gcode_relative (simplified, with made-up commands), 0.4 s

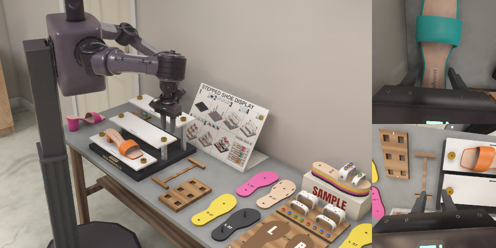R 360 -190 219, 0 0 -100, -51 86 0, 36. L 566 304 29, 0 0 -100, -94 -34 0, 68. Base. Camera -200 -1689 1106, 35 81 -48, 92 -39 1

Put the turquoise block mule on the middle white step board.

T2 G91 G1 X-0.8 Y-0.7 Z-5.5
